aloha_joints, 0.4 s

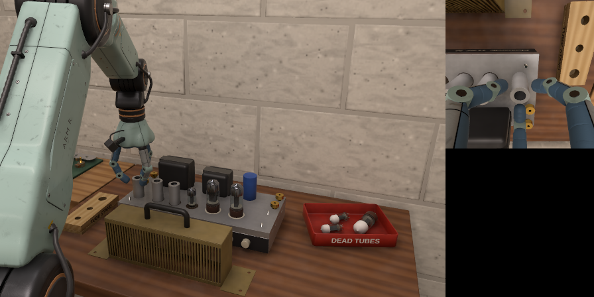R joints -20 27 87 -3 58 -39, 498 188 992, 0 0 -100, 49 87 1, 37, tips 0 -26 146, 23 13 147, -23 13 146. Torso joints 264. Base. Camera -232 -325 1408, 87 34 -37, 37 -93 0
[-0.357, 0.469, 1.523, -0.057, 1.008, -0.677, 0.26, 0.000, -0.026, 0.146, 0.023, 0.013, 0.147, -0.023, 0.013, 0.146, 0.264, 0.000, 0.000, 0.000]

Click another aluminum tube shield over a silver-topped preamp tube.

[-0.356, 0.478, 1.533, -0.057, 0.988, -0.676, 0.26, 0.000, -0.026, 0.146, 0.023, 0.014, 0.147, -0.023, 0.013, 0.146, 0.264, 0.000, 0.000, 0.000]
